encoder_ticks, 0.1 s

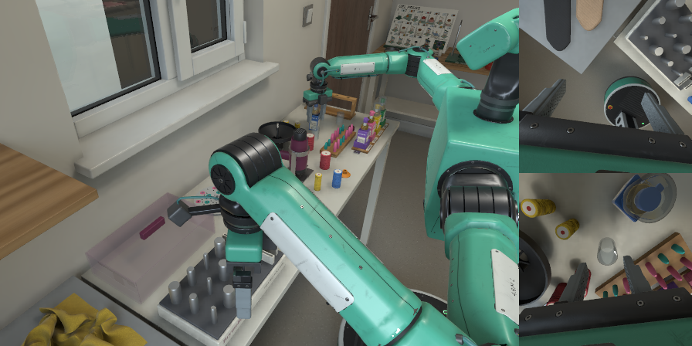R joints 97 71 -99 97 -88 86 -113, 564 -479 97, 0 1 -100, -66 -75 -1, 51. L joints 166 85 -137 105 -78 115 -140, 420 555 315, 1 2 -100, 35 -94 -1, 110. Torso joints 533. Base. Camera 253 912 783, 31 -77 -56, -93 -37 0
3149,2854,916,3146,1048,3031,759,51,3936,3012,484,3237,1160,3362,453,110,533,0,0,2048

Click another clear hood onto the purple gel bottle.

3133,2857,912,3149,1040,3012,760,51,3936,3011,484,3237,1161,3362,453,110,533,0,0,2048
